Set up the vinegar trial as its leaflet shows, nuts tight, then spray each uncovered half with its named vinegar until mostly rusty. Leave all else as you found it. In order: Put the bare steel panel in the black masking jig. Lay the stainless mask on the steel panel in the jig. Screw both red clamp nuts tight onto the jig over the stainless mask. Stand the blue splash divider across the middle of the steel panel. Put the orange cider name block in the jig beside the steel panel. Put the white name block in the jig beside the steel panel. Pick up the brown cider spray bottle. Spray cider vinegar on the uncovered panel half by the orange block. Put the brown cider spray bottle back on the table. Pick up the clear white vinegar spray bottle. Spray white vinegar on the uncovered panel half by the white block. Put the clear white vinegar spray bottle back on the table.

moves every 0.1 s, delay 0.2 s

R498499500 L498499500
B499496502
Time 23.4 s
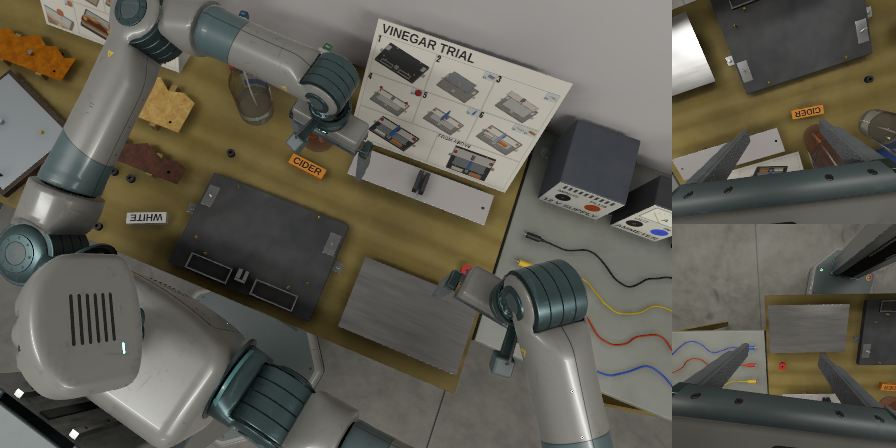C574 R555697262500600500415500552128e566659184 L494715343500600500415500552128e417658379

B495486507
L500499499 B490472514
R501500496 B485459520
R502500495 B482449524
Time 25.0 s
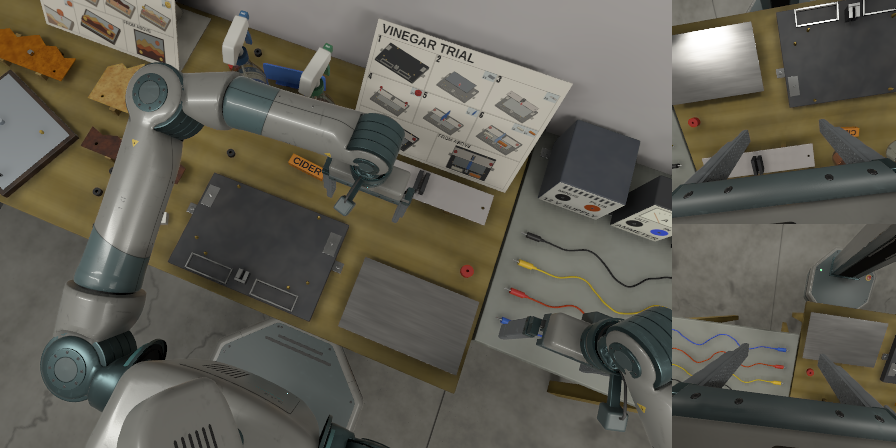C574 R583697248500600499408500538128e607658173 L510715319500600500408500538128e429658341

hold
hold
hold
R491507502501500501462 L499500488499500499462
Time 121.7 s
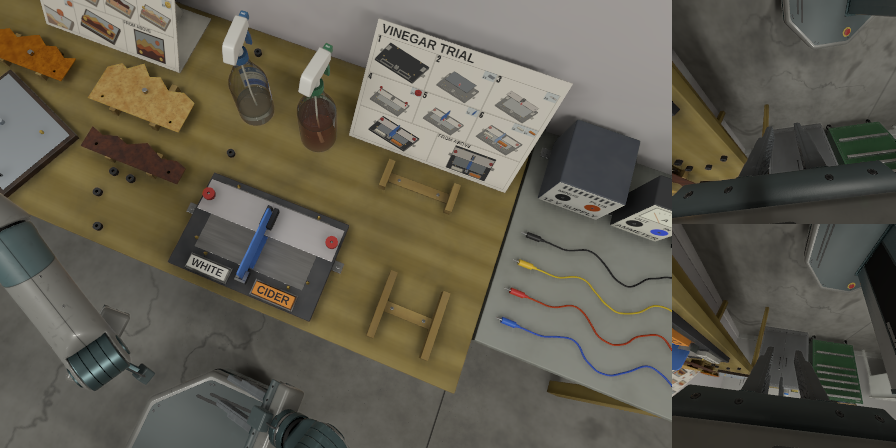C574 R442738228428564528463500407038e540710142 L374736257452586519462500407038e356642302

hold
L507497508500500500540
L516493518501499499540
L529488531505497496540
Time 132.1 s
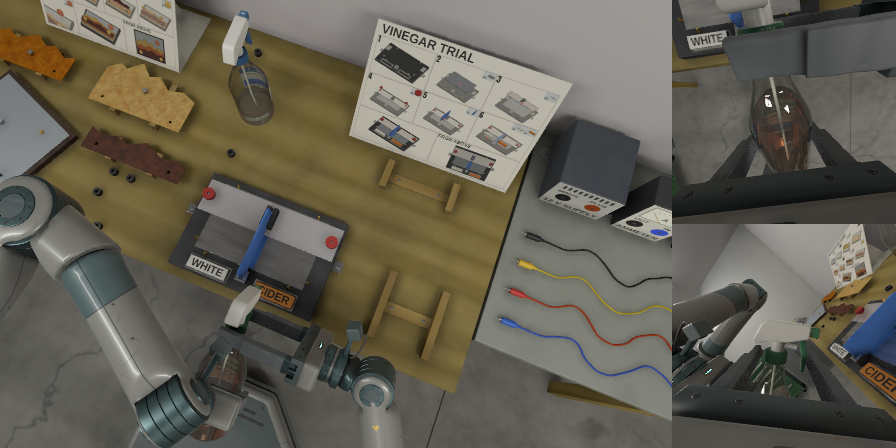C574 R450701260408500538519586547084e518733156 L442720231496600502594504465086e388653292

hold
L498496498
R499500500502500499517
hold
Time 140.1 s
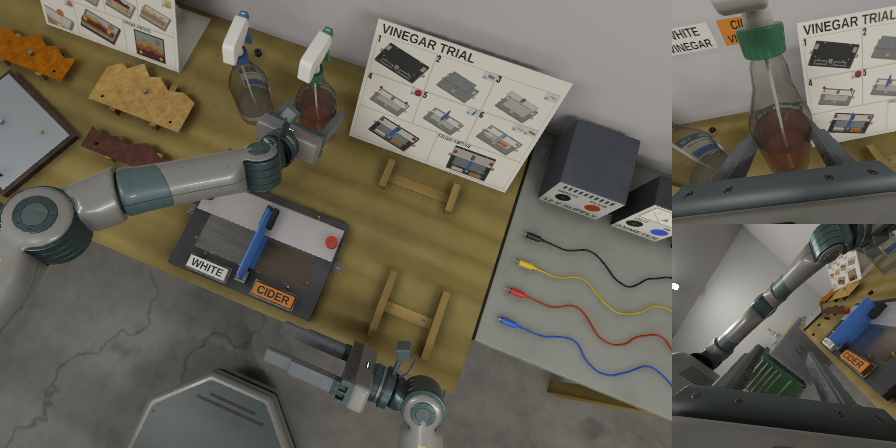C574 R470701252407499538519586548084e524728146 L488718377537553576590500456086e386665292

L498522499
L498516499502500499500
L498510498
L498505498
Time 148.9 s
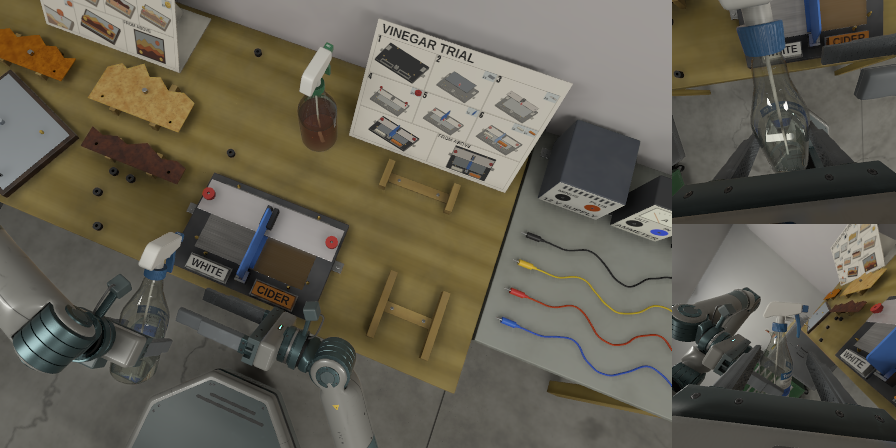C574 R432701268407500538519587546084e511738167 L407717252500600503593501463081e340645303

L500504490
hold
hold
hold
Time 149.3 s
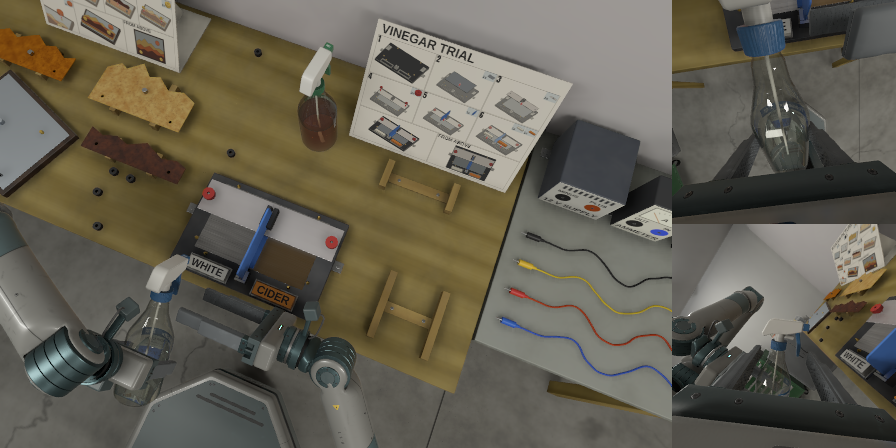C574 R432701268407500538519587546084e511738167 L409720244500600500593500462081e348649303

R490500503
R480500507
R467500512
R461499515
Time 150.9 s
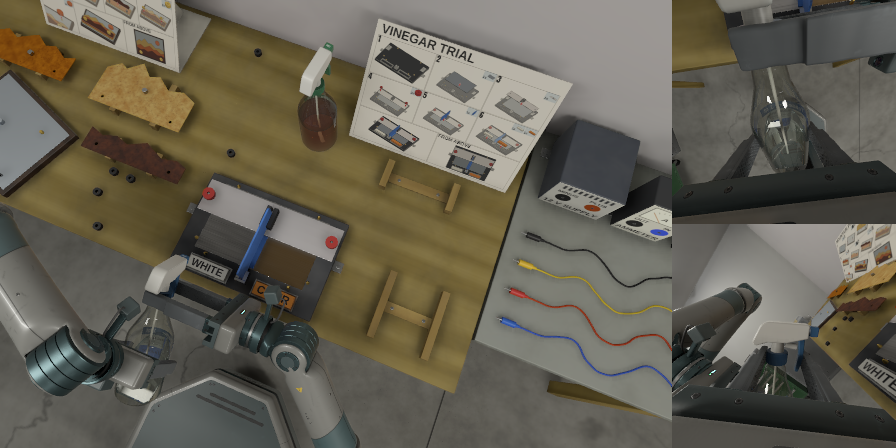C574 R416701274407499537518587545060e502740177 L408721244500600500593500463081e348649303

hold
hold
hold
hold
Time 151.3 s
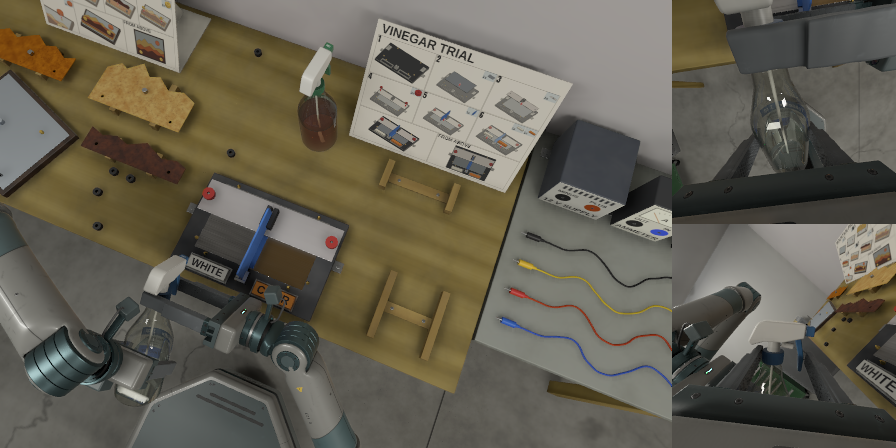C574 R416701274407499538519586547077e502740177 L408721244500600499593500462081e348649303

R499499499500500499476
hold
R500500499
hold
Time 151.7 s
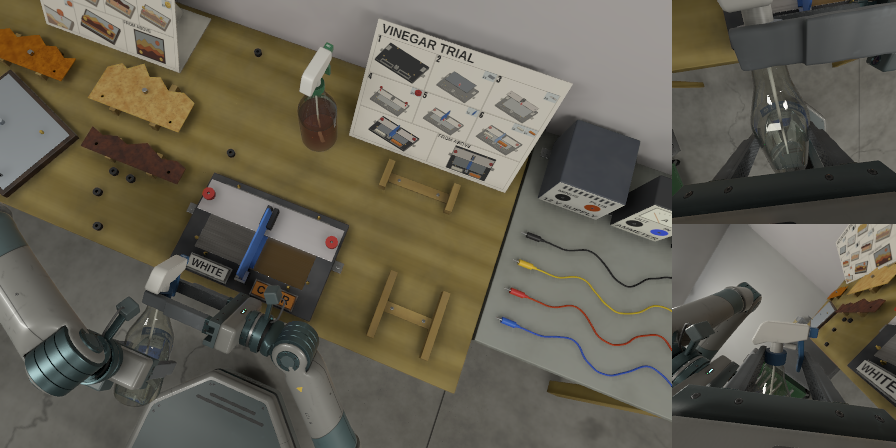C574 R416701274407500538518587546060e502740177 L408721244500600500593500463081e348649303

R500500500501500499517
L499497498
R499499499
hold
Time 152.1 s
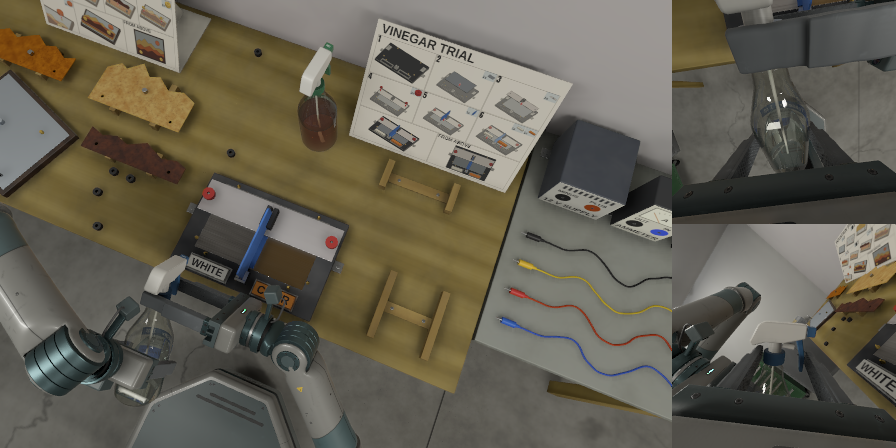C574 R416701274407500538519587546077e502740177 L408721244500600499593500462081e348649303

R500500499501500500476
hold
R500501499
L499496498500500500500
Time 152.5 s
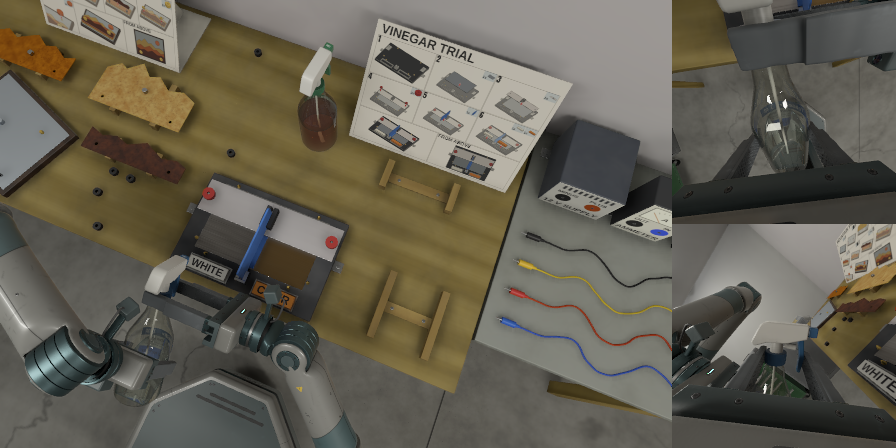C574 R416701274407500537518587546060e502740177 L408721244500600500593500463081e348649303

R500501500502501499524
hold
hold
hold
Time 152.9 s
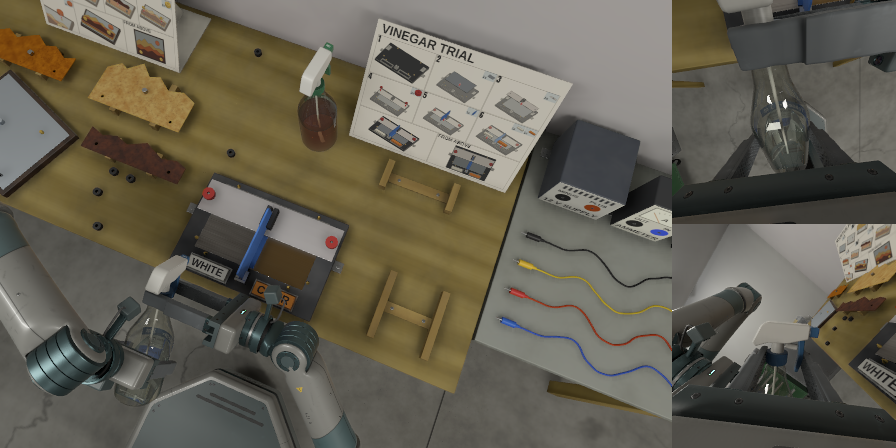C574 R416701274407500538518587546078e502740177 L408721244500600499593500462081e348649303

R505499497
R515499492
R530499487
R543499481
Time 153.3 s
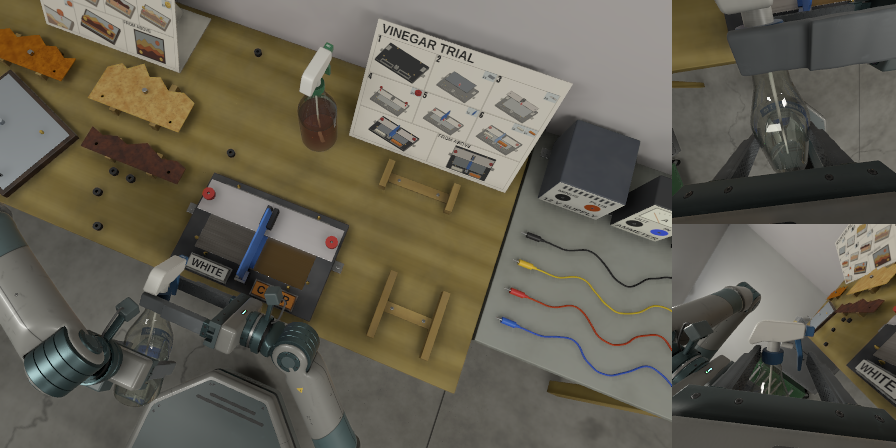C574 R417701274408500538519586547084e502740176 L408720244500600500593500462081e348649303

R546499480
R539499482
R526498488
hold
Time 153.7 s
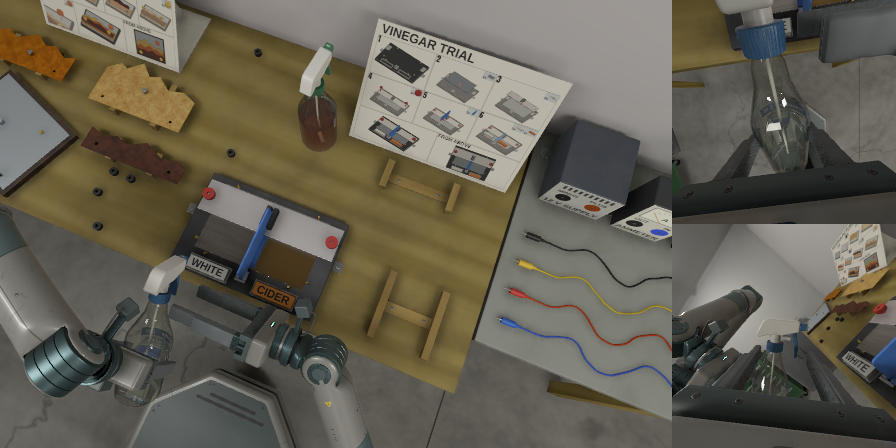C574 R431702268408500538519586547084e509738168 L408720244500600500593500463081e348649303

R503499497
hold
hold
R499499499
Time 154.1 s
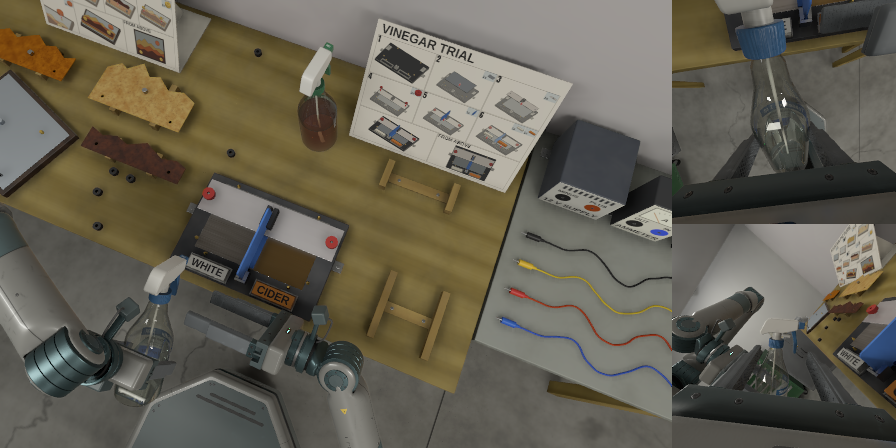C574 R436701266408500538519586547084e513736164 L408720244500600500593500463081e348649303

R505499497 L500493501
R514499494e504498494 L502483506
R528499488e509495486 L507473519502500499500
R541499482e515491478 L513469538505500499500
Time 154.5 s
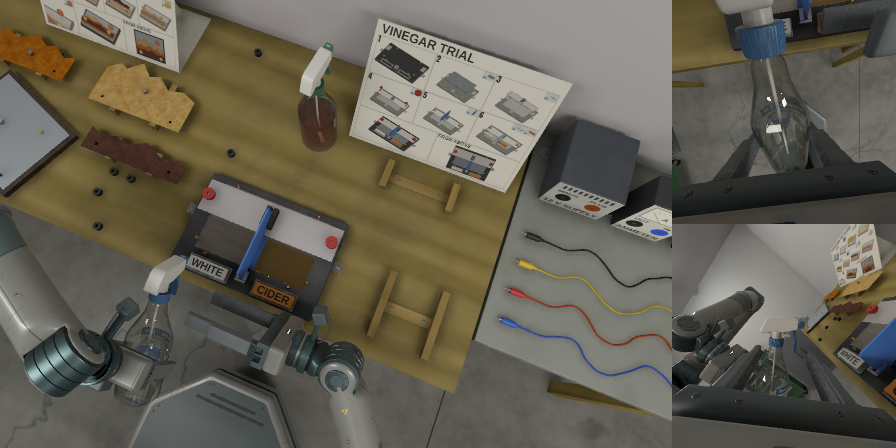C574 R437701266408500538519586547084e513736164 L409720244500600500593500462081e348649303

R552499477e520487473 L519472555508499498500
R558499475e521485471 L523479567510499497500
R558498475e520485473 L524487573512499495500
R555498476e518485475 L525492576514499495500
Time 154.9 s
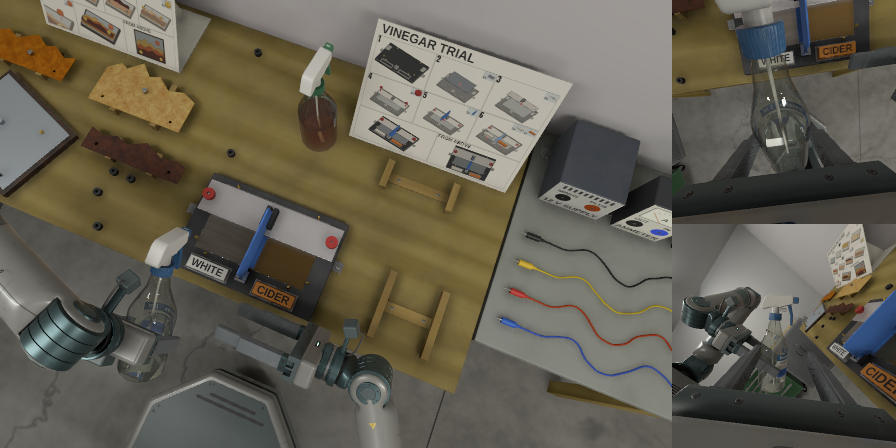C574 R451701260408500538519586547084e518734157 L414710258501600505593501463081e344641303

R547498480e515486481 L524495577515499494500
R536499484e511489487 L524495577516499494500
R523499489e506493493 L524496577517499494500
R511499494e503497498 L523497578518499494500
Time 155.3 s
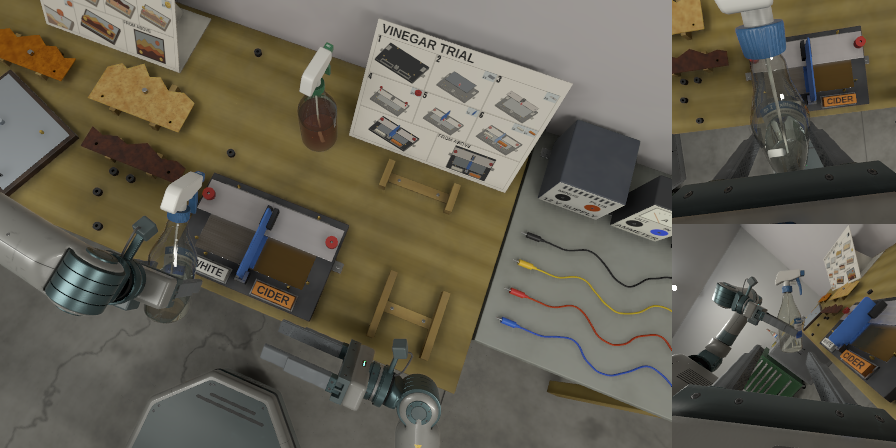C574 R470701252408500538519586547084e524728147 L422708284506598520593501464081e340639302

Re501499502 L521498578518499493500
L519500579518499493500
L517502579519499493500e499511501
L516504579519499493500e501514501
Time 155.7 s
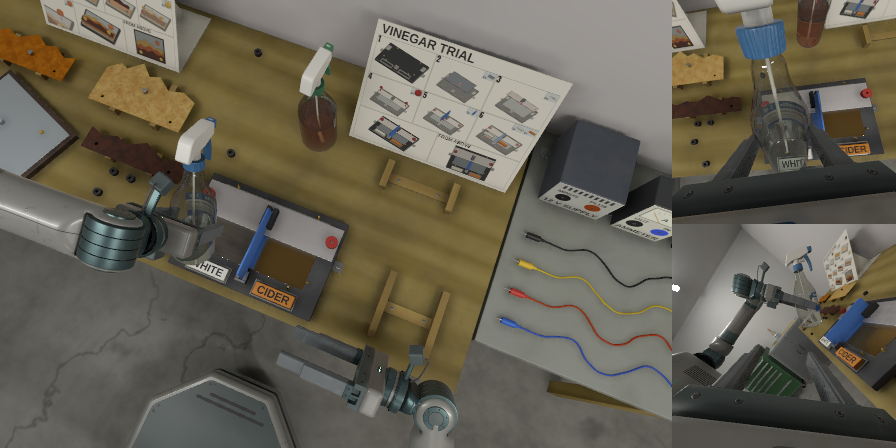C574 R475701250408499538519586547084e526727144 L430708311512591539594502466081e339640303

R498499499 L516505578519499493500e503516501
L517506577518500493500e507519501
L517507577517500493500e510521501
Re500502504 L517507576516500494500e514521500
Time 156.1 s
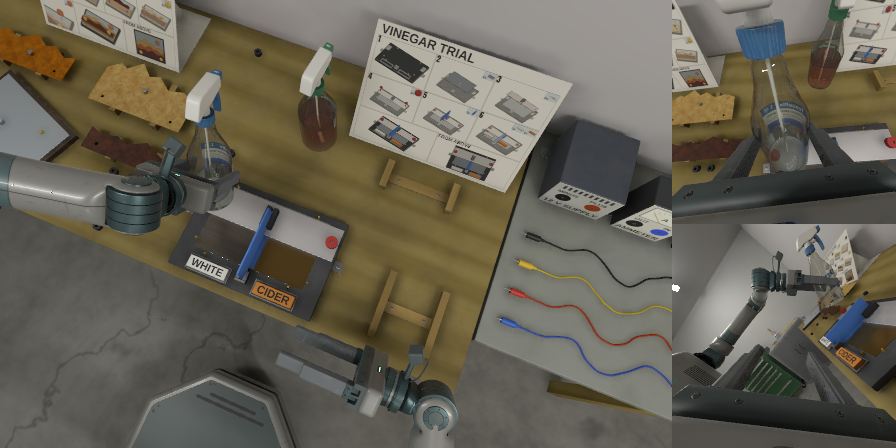C574 R475701250408500538519586547084e526726144 L436709339518580558595502468081e339644303

L516509576515500494500e517524499
Re501500504 L516508575515500494500e523524499
L516510573513500495500e527525497
L515512569512500495500e532525496
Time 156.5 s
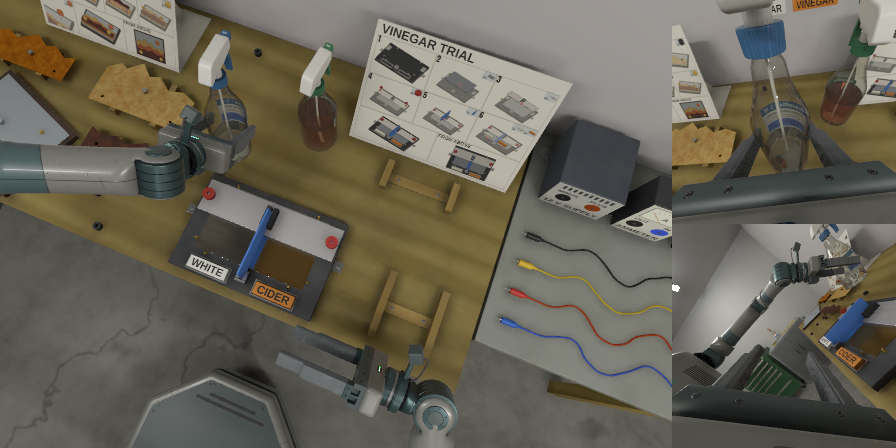C574 R475701251408500538519586547084e526726144 L442713366523567571595501468081e343651303

L514511559509500496500
L510511543507500497500
L506508526
L502504511
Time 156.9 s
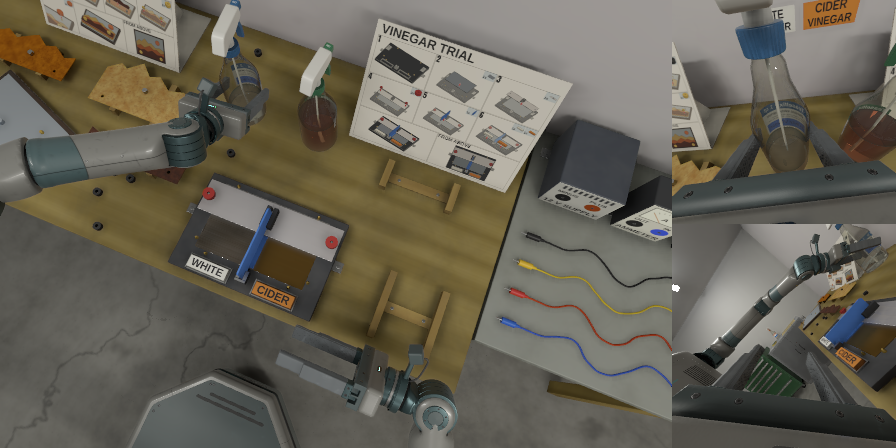C574 R475701251408500538519586547084e526726144 L447717389526556579595500469081e353658302

hold
hold
hold
L499499499
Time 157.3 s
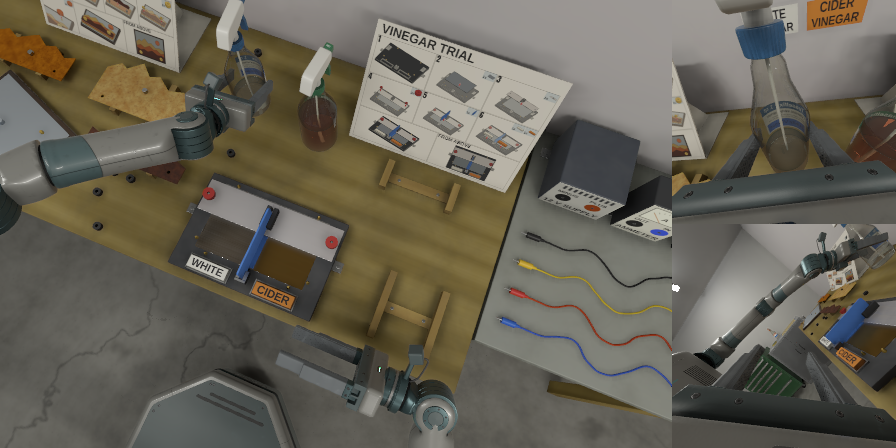C574 R475701250407499538519586547084e526726144 L449719394526554580595500469081e357662301

L499503499
L499512499
L499519499
L499523499
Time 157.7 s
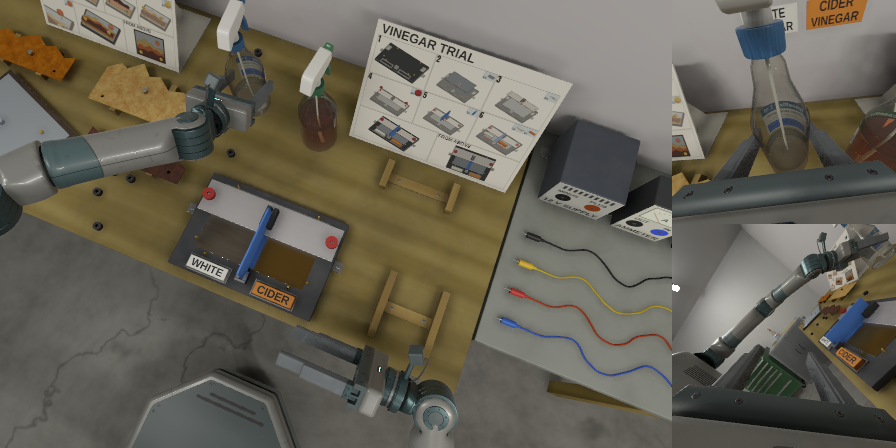C574 R475701250407499538519586547084e526726144 L449720394526554580595500469081e358662301

L499520499
L499513499
L498509498
L499505498
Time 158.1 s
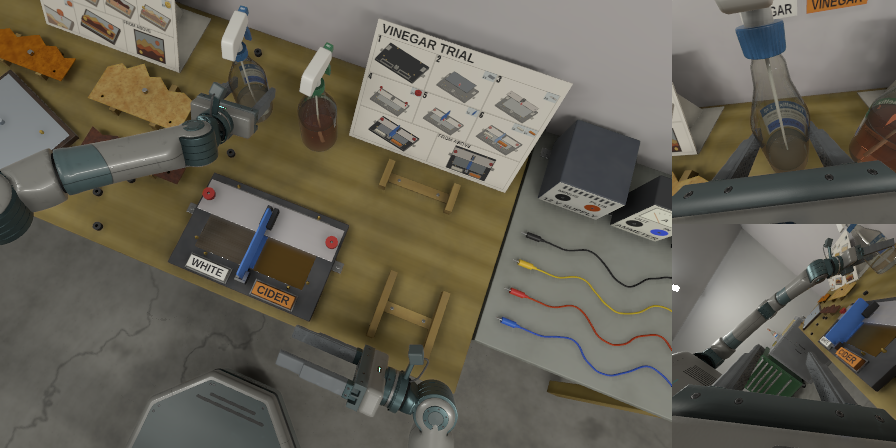C574 R475701251408499538519586547084e526726144 L449728394526554580595500469081e359667300

L498504498
hold
R499499500499500500500
R499499500
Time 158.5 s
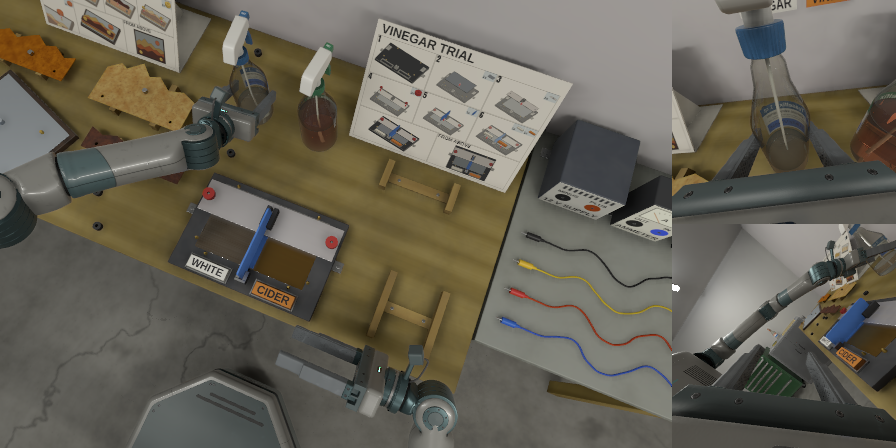C574 R475701250407499538519586547084e526726144 L449730394526553580595500469081e360669299

hold
hold
L499499499500500500500
hold
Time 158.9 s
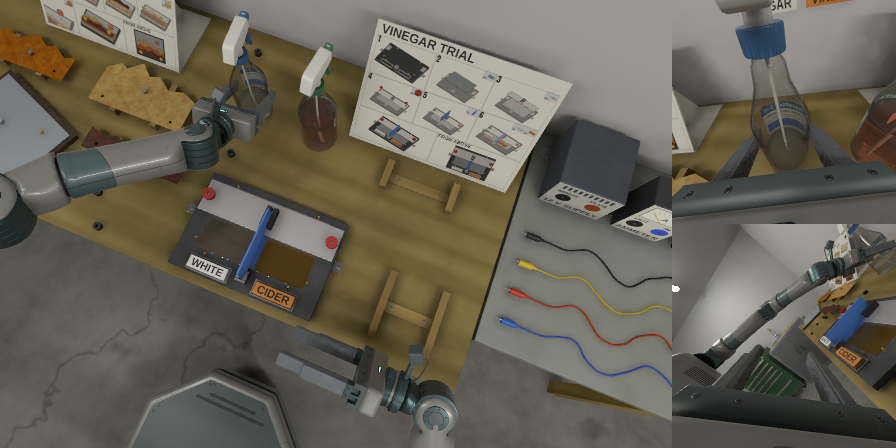C574 R475701250407500538519587546084e526726144 L449730394526553580595500469081e360669299

hold
hold
L499498499
hold
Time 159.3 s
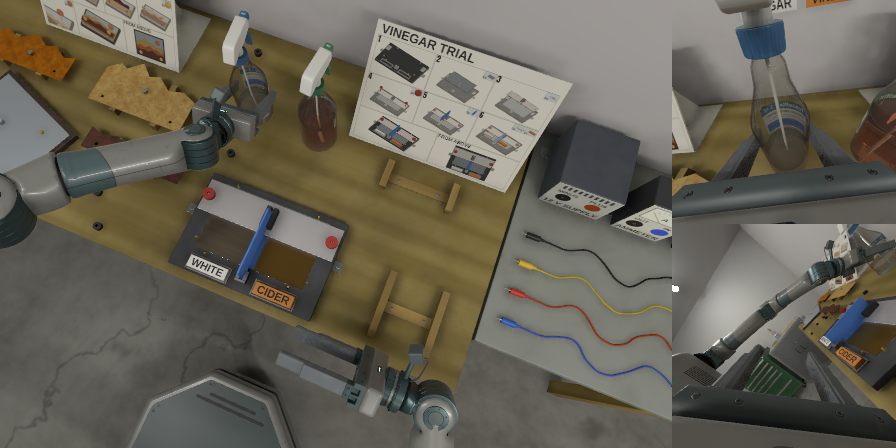C574 R475701251407500538519587546084e526726144 L449730394526553580595500469081e360669299

hold
hold
hold
hold
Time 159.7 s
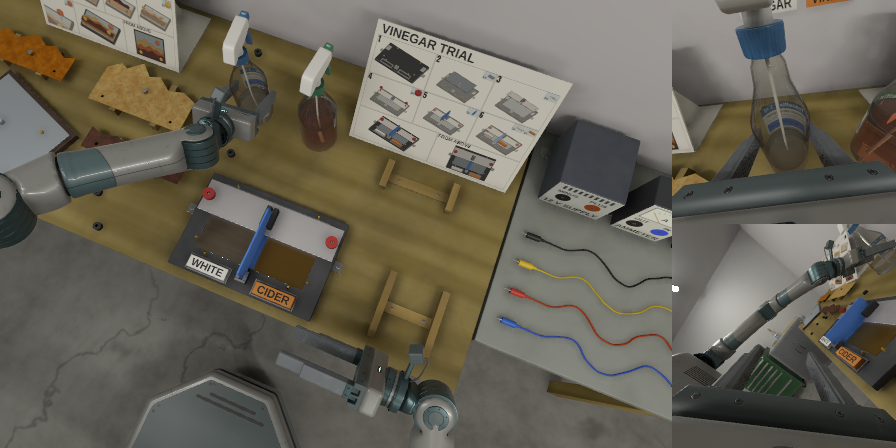C574 R475701251407500538519587546084e526726144 L449730394526554580595500469081e360669299

L498498499
hold
L498499499500500500525
hold
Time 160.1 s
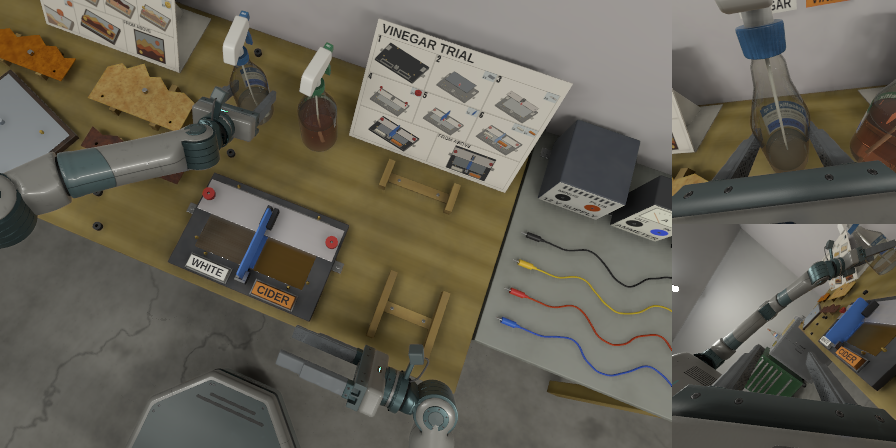C574 R475701250407500538519587546084e526726144 L449730394526554580595500469081e360669299

hold
hold
L498499498
L496495491
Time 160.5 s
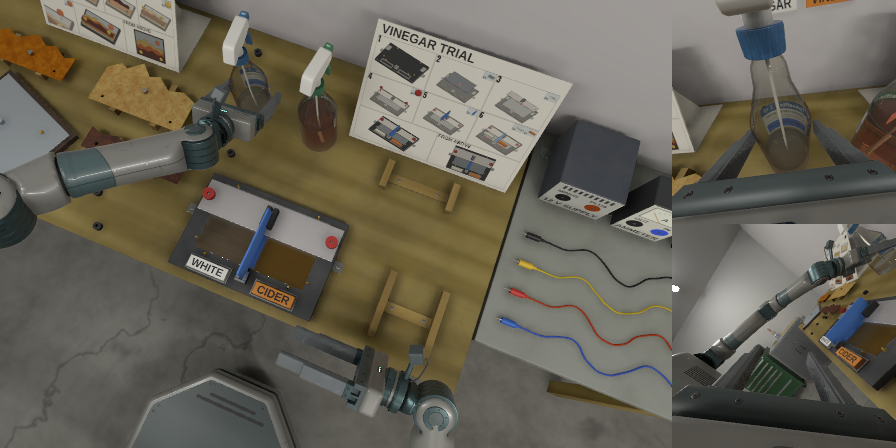C574 R475701250407500538519587546084e526726144 L449729394526554580595500469106e359669300

L492490481
R498499499 L487482466500501500500
L482474453499502501500
L479470443498504501500e456476507
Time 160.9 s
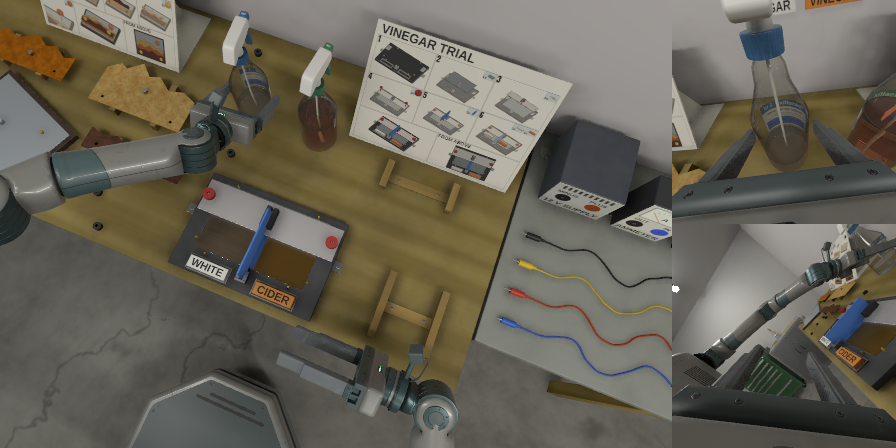C574 R475701251407500538519587546084e526726144 L448728390526554580595500469106e357668300

L476470437496506502514
L473475433495508503500
L471479432495509503500e453479500
L468483432495510503500e450482497
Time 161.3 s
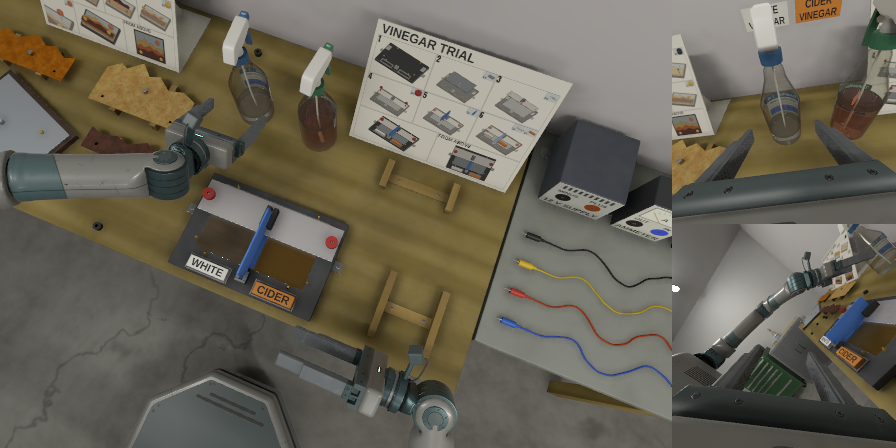C574 R474701250407500538519587546084e526726144 L441718371529556578593501464120e342661302

L464486434494511503500e449483494
Re499498503 L456489438494512504500e444484491
Re500501502 L449492443494512504500e438484486
L444493448494512503500e434485482
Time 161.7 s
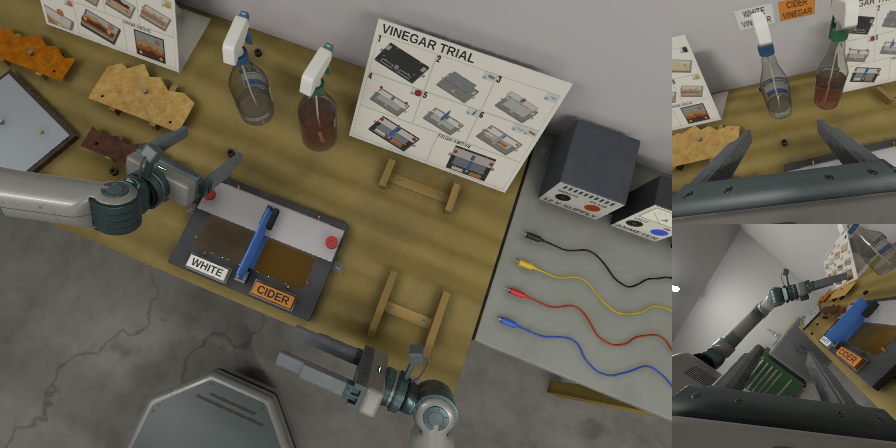C574 R475701250407500538519587546084e526726144 L430712348536561570588502453120e324655302

L442491451494512503500e430486477
L441488452495511502500e431485470
L441487451495510502500
L444485452496509502500
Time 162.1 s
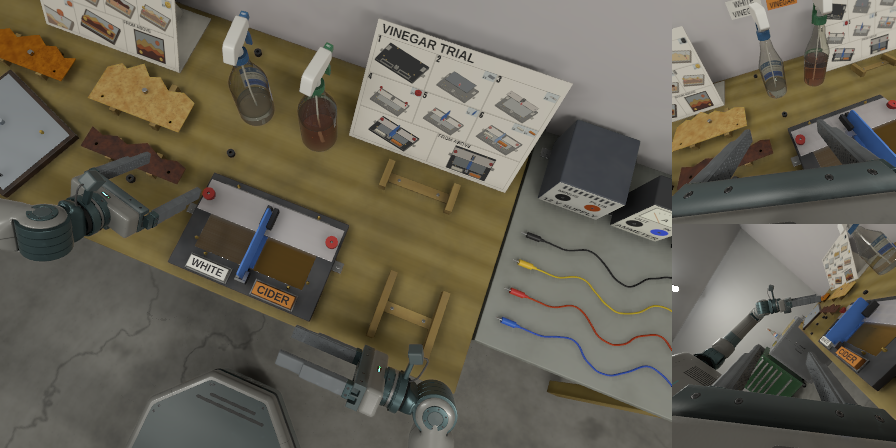C574 R474701251407500538519587546084e526726144 L411710331543567561581502441120e302649296

L448485455496508502500
L458487462497507501500e452493464
L469490472e465493472
L482494483e479497483
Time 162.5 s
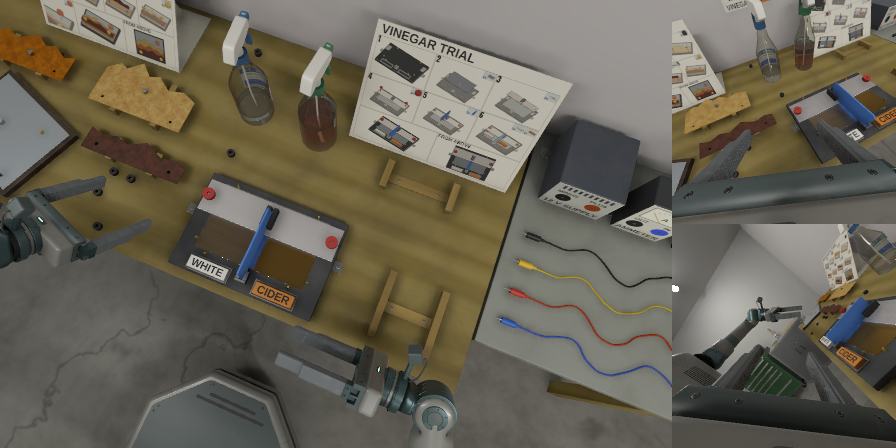C574 R474701250407500538519587546084e526726144 L393705315548570553574501433120e279646283

L491498492499501501500e493499493
L497500497
hold
L500499499500500500500
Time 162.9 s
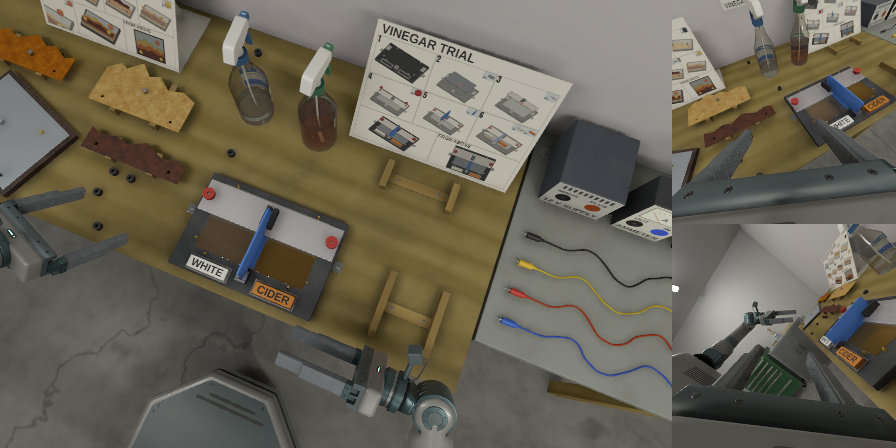C574 R474701250408500538519587546084e526726144 L386703309549571551572500431120e269645276

hold
hold
hold
hold
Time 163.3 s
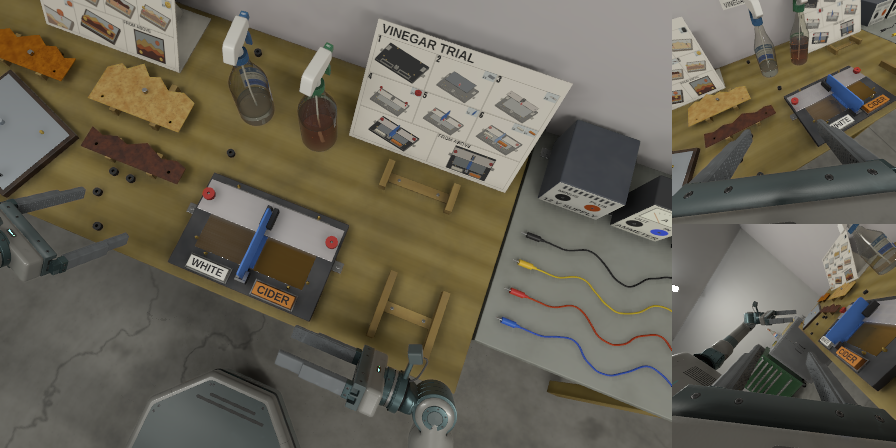C574 R474701251407500538519587546084e526726144 L386703309549571551572500431120e269644276

hold
hold
hold
hold
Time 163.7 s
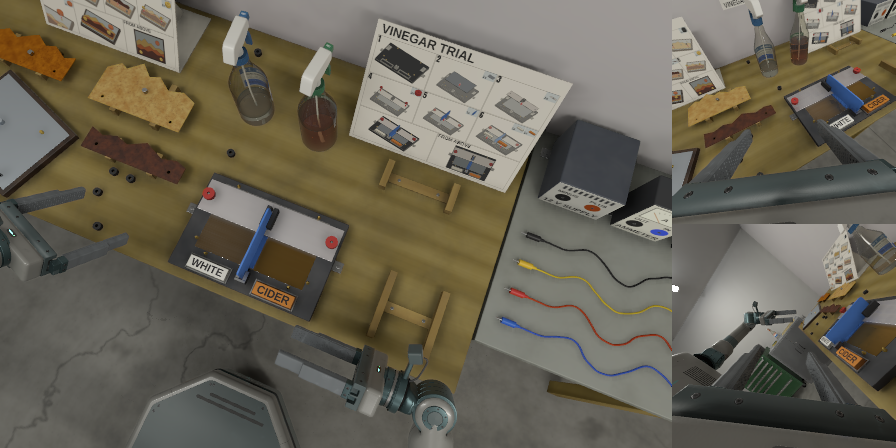C574 R474701251407500538519587546084e526726144 L386703309549571551572500431120e269645276

hold
hold
hold
hold
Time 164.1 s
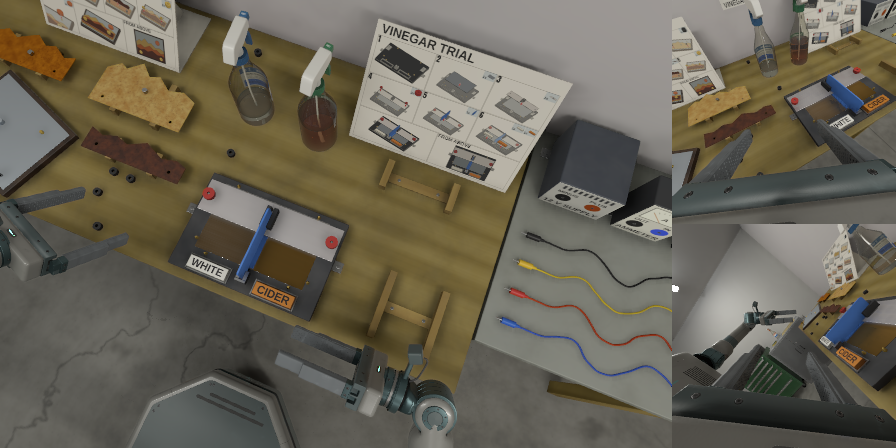C574 R474701251407500538519587546084e526726144 L386703309549571551572500431120e269645276

hold
hold
hold
hold
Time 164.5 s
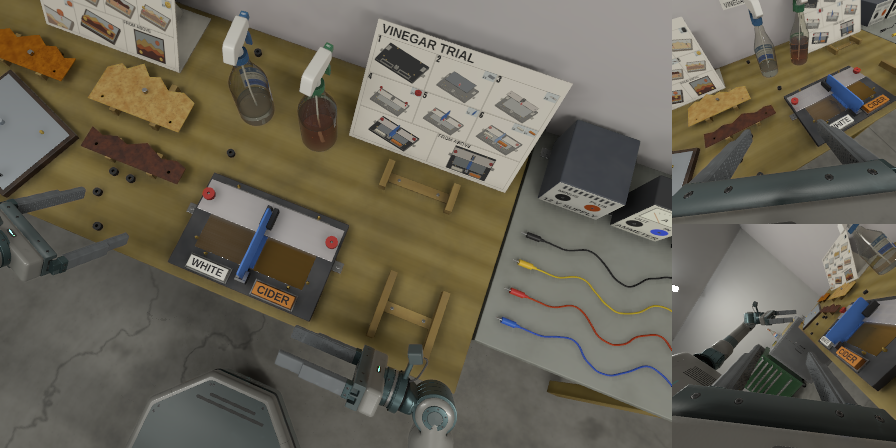C574 R474701251407500538519587546084e526726144 L386703309549571551572500431120e269645276

hold
hold
hold
hold
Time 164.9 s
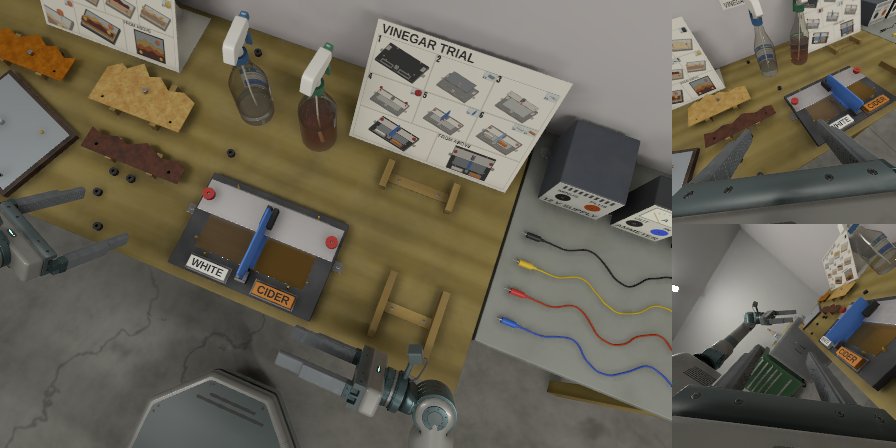C574 R474701251407500538519587546084e526726144 L386703309549571551572500431120e269645276

hold
hold
hold
hold
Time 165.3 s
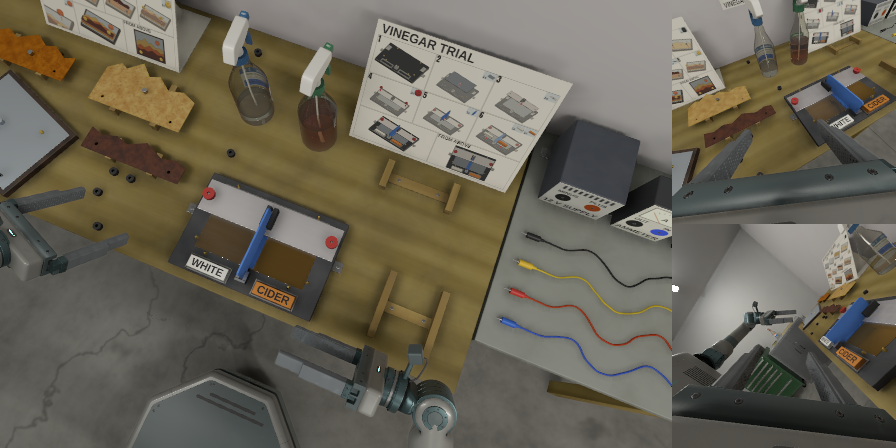C574 R474701251407500538519587546084e526726144 L386703309549571551572500431120e269645276

hold
hold
hold
hold
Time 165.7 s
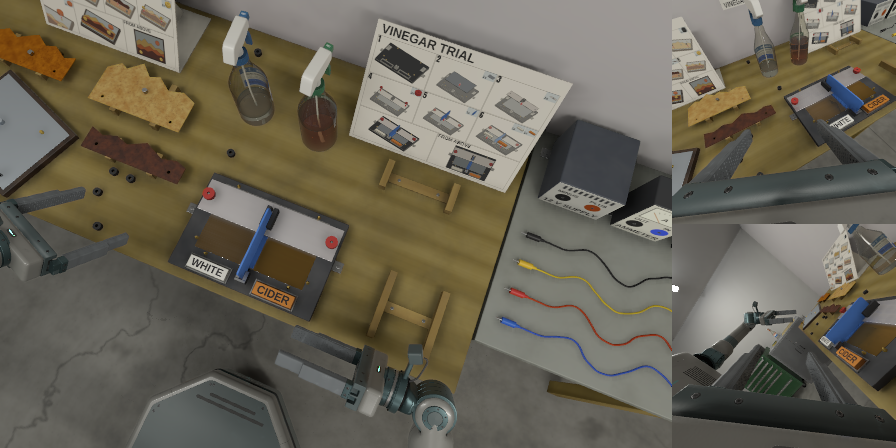C574 R474701251407500538519587546084e526726144 L386703309549571551572500431120e269645276

hold
hold
hold
hold
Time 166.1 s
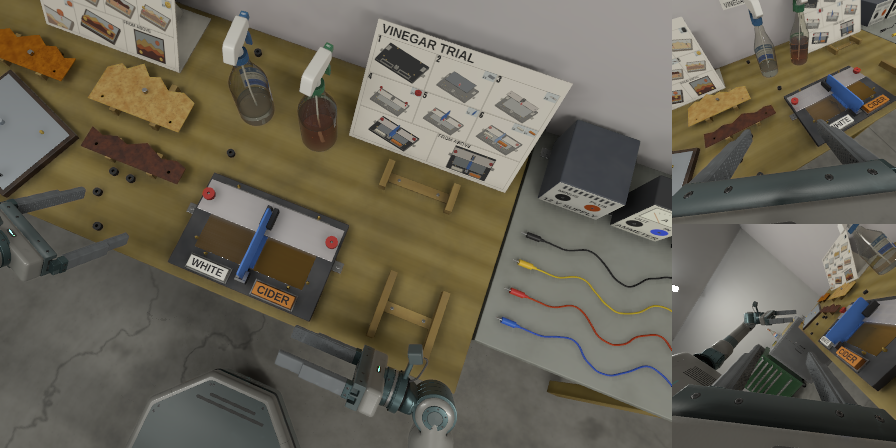C574 R474701251407500538519587546084e526726144 L386703309549571551572500431120e269645276

hold
hold
hold
hold
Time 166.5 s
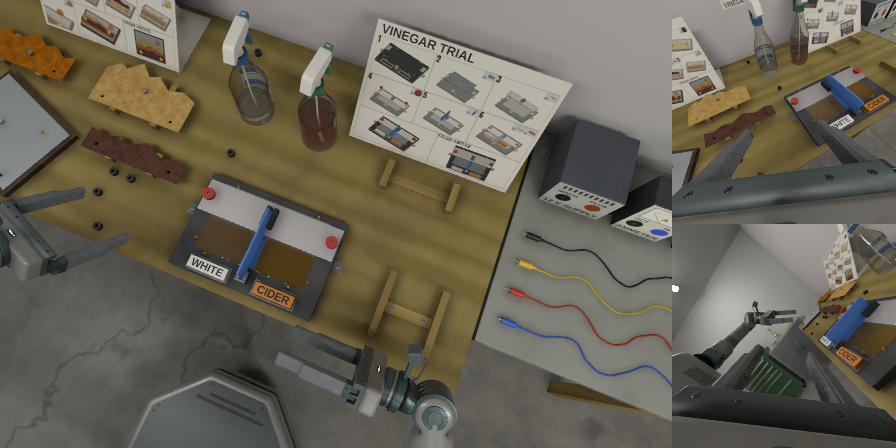C574 R474701251407500538519587546084e526726144 L386703309549571551572500431120e269645276

hold
hold
hold
hold
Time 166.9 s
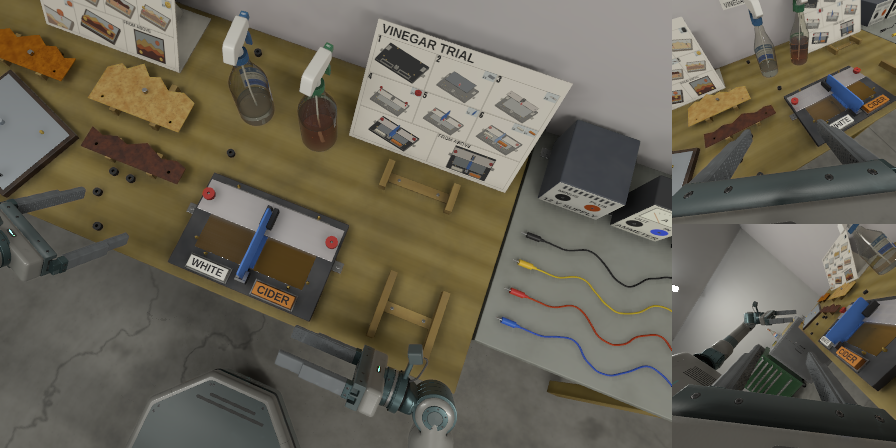C574 R474701251407500538519587546084e526726144 L386703309549571551572500431120e269645276

hold
hold
hold
hold
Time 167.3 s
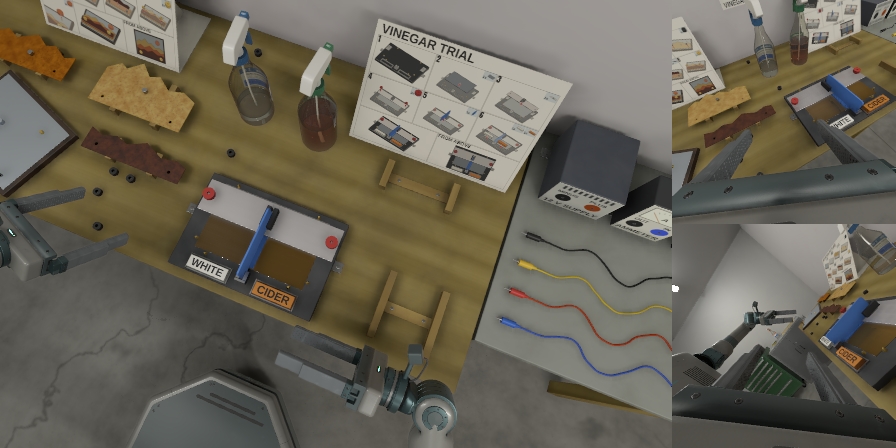C574 R474701251407500538519587546084e526726144 L386703309549571551572500431120e269645276

hold
hold
hold
hold
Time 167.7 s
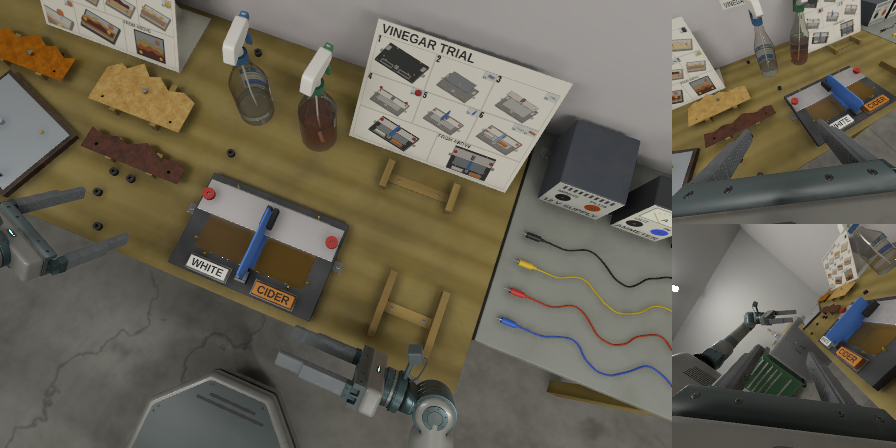C574 R474701251407500538519587546084e526726144 L386703309549571551572500431120e269645276

hold
hold
hold
hold
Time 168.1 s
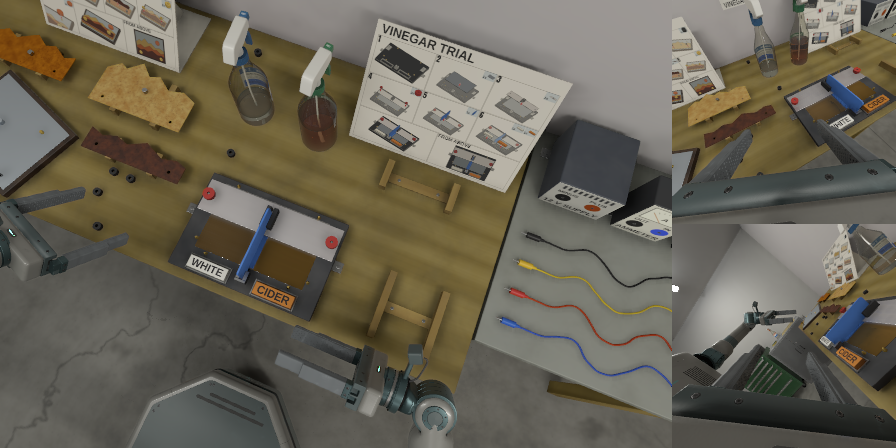C574 R474701251407500538519587546084e526726144 L386703309549571551572500431120e269645276

hold
hold
hold
hold
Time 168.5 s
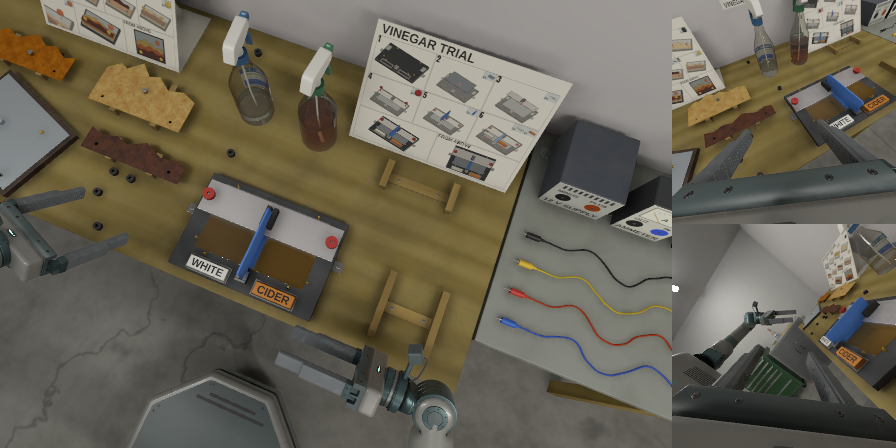C574 R474701251407500538519587546084e526726144 L386703309549571551572500431120e269645276

hold
hold
hold
hold
